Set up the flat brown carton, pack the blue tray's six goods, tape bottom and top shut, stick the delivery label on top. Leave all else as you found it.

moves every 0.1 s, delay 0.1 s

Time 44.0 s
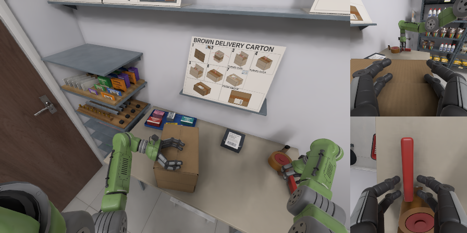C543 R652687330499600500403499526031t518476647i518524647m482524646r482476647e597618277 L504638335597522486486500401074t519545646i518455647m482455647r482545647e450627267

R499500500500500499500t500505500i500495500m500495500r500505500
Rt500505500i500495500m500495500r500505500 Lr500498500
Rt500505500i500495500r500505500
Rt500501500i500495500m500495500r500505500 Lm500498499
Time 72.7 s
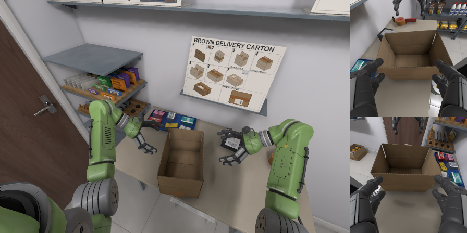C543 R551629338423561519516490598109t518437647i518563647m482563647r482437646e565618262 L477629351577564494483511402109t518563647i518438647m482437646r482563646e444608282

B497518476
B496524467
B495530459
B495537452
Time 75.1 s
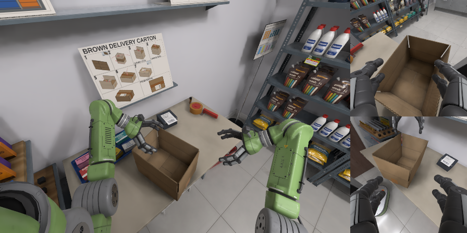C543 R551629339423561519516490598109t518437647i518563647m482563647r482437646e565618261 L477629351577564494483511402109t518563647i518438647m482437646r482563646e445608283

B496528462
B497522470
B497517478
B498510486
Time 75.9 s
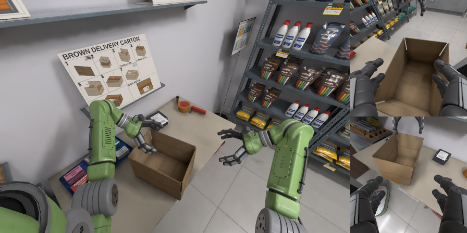C543 R551629338423561519516490598109t518437647i518563647m482563647r482437646e566618262 L477629351577564494483511402109t518563647i518438647m482437646r482563646e445608282

hold
hold
L475493507509494498500t500503500i500497500m500497500r500503500
L451487515517487497500t500508500i500491500m500492500r500508500
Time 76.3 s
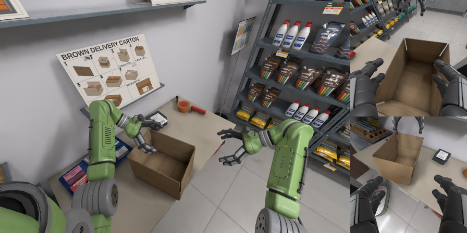C543 R551629338423561519516490598109t518437647i518563647m482563647r482437646e566618262 L477629351577564495484512402110t518563647i518438647m482437646r482563646e444609281

L437486518521485498500
L434490516521487502500
L434501512520489507500
L436514507518491512500
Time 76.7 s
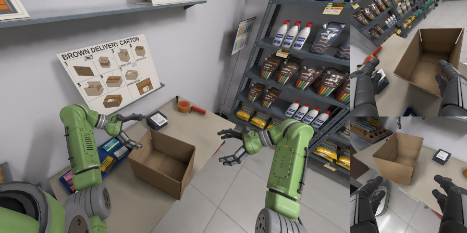C543 R551629338423561519516490598109t518437647i518563647m482563647r482437646e566618262 L451624360575560528502540408126t518571647i518429647m482429646r482571646e436615278

L443531500514494517500
L450543492509497522500
L455550486505498525500
L457550482501499527500
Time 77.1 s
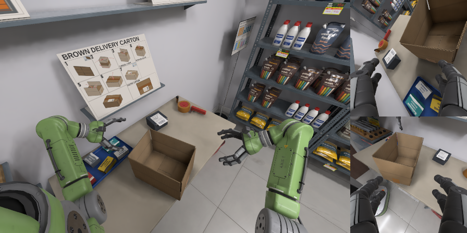C543 R551629338423561519516490598109t518437647i518563647m482563647r482437646e566618262 L427638360557570544496556417126t518571647i518429647m482429646r482571646e434624273

L455546478497500527500
L452540474494502527500
L450534469491504526500
L449529465487507524500
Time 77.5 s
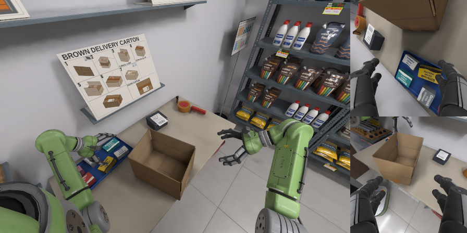C543 R551629338423561519516490598109t518437647i518563647m482563647r482437646e566618262 L407657351528587540475547415126t518571647i518429647m482429646r482571646e435630270

L449521462484509521500
L450515459481511517500
L451509457479512514500
L456506459478512511500
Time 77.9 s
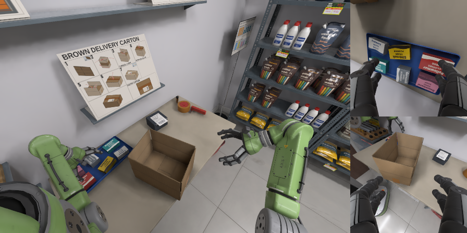C543 R551629338423561519516490598109t518437647i518563647m482563647r482437646e566618262 L385666335507598517454519413126t518571647i518429647m482429646r482571646e430629272

L472502473485508506500
L490500489
hold
hold
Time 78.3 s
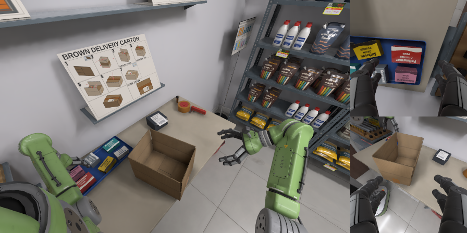C543 R551629338423561519516490598109t518437647i518563647m482563647r482437646e566618262 L376667326501600500445501416126t518571647i518429647m482429646r482571646e427628274

hold
hold
hold
L501500499
hold
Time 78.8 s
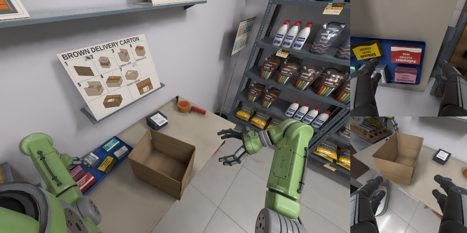C543 R551629338423561519516490598109t518437647i518563647m482563647r482437646e566618262 L376667326501600500445500416126t518571647i518429647m482429646r482571646e427628274

L501499499
hold
hold
L505511500500501501500t500499500i500501500m500502500r500498500e505503497
L508523500500503501500t500494501i500507502m500508502r500491502e509508495
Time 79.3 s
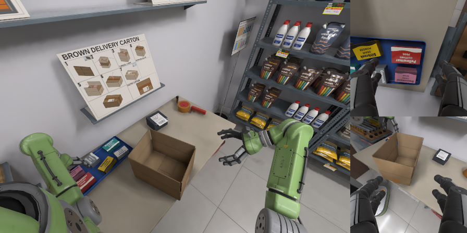C543 R551629338423561519516490598109t518437647i518563647m482563647r482437646e566618262 L376668326500600500445500417126t518571647i518429647m482429646r482571646e428628274

L509529500500503501500t500498500i500502500m500502500r500497500
L507526501501503501500t500497501i500504501m500504501r500496501
L506523500t500493501i500510502m500511502r500490502
L504520499t500501500i500500499m500501500r500499500
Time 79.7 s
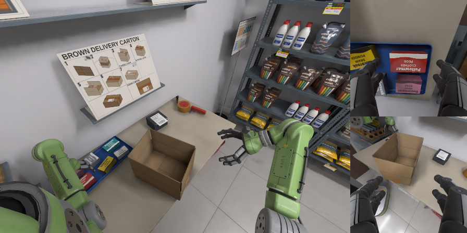C543 R551629338423561519516490598109t518437647i518563647m482563647r482437646e566618262 L379680326499600500441500419115t518565648i518435648m482436648r482564648e431633272

L502518499t500503499i500497499m500496499r500504499
L501516499i500494498
L500510499r500505499
hold
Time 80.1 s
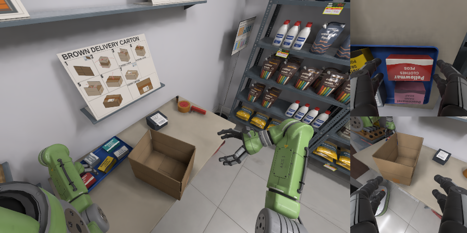C543 R551629338423561519516490598109t518437647i518563647m482563647r482437646e566618262 L380686326500600500441500419120t518568647i518432647m482433647r482567647e432635271

hold
L501499499
Lt500496500i500502500m500502500r500498500
Lt500490500i500508500m500507500r500492500
Lt500488500i500511500m500511500r500489500
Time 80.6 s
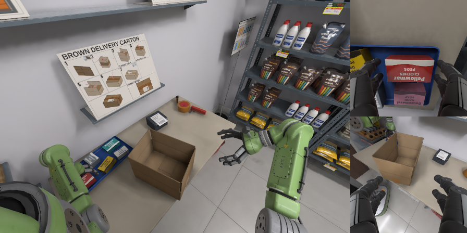C543 R551629338423561519516490598109t518437647i518563647m482563647r482437646e566618262 L380686327499600500441500419113t518564647i518435647m482435647r482565647e432636271

Lt500491500i500511500m500510500r500489500
Lt500494500i500504500m500503500r500496500
Lt500499500i500499500m500504500r500496500
Lt500502501i500509501m500508501r500492501
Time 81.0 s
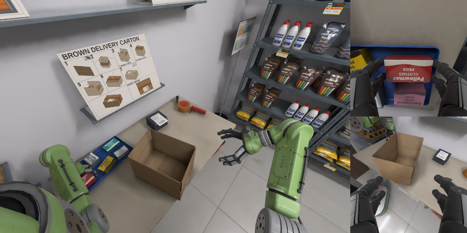C543 R551629338423561519516490598109t518437647i518563647m482563647r482437646e566618262 L380686326499600500441500419098t518556647i518442647m482443647r482557647e432636271

Lt500490502i500527500m500525500r500475500
Lt500477501i500541496m500540496r500460496
Lt500474500i500542495m500541495r500455495
Lt500476499i500538495m500537495r500457495
Lt500479500i500535497m500534497r500461497
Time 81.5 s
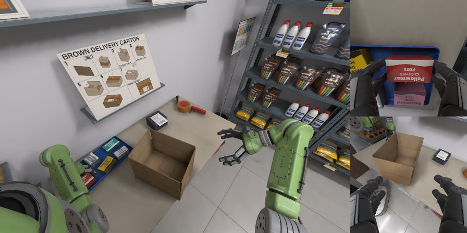C543 R551629338423561519516490598109t518437647i518563647m482563647r482437646e566618262 L380686327499600500442500419093t518556648i518447647m482447647r482556647e432635271

Lt500482500i500532497m500531497r500465497
Lt500485501i500528499m500527499r500469499
Lt500487500i500524499m500524499r500472499
Lt500489501i500522500m500521500r500474500
Lt500490501i500520500m500520500r500476500
Lt500490501i500519500m500518500r500477500
L501497499t500490501
L501486500
L504473502m500519500r500476500
L514463511502495502500
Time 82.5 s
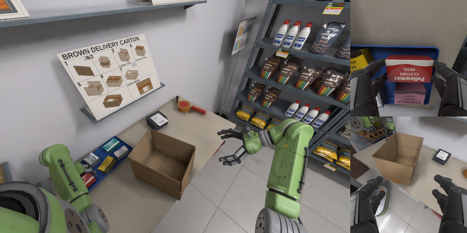C543 R551629338423561519516490598109t518437647i518563647m482563647r482437646e566618262 L380683327499600500442500419094t518557648i518447647m482447647r482556647e432634271

L527460521504490504500t500489501i500521500m500520500r500474500
L540466531505487504500
L549476537507486503500
L553480539508487501500
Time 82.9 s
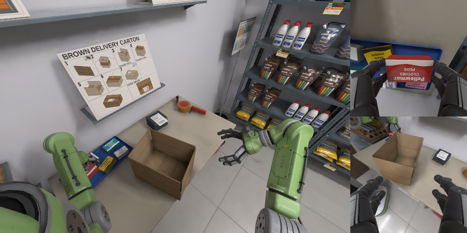C543 R551629338423561519516490598109t518437647i518563647m482563647r482437646e566618263 L392669337493600506453502411094t518556648i518447647m482447647r482556647e438629272

L553479538509489499500
L552473536509493498500
L549466533509496498500e510490510
L545458528510500499500e509489512
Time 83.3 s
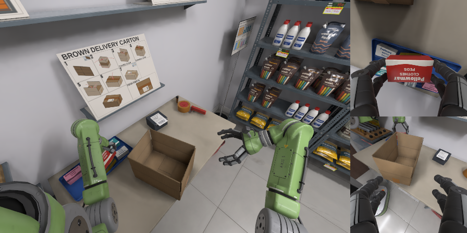C543 R551629338423561519516490598109t518437647i518563647m482563647r482437646e566618262 L414659353492598517466513407094t518556648i518447647m482447647r482556647e443626275

L542452525510503500500e509488514
Re500501501 L540448521510506502500e509484513
L540446517509509504500
L544451511508510505500
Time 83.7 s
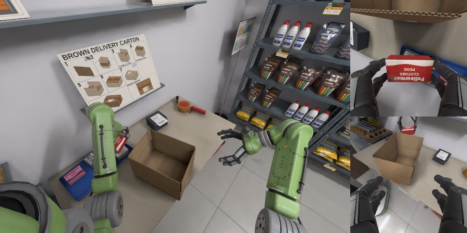C543 R551630338423561519516490598109t518437647i518563647m482563647r482437646e566619262 L431640363491595530461525411094t518556648i518447647m482447647r482556647e448620280

L550459505507510504500
L556476492504507499500
L559492479500504494500
L556505467496501489500e510499478
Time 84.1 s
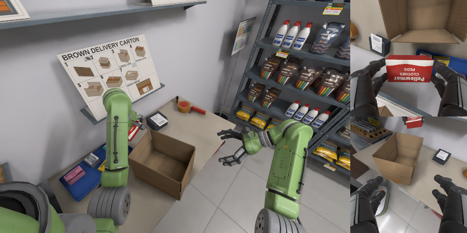C543 R551630338423561519516490598109t518437647i518563647m482563647r482437646e566619262 L452626363493592539450530419094t518556648i518447647m482447647r482556647e454616277

Re500501501 L548510461493499486500e505501476
L528508472494498490500
L509504488
L500502498
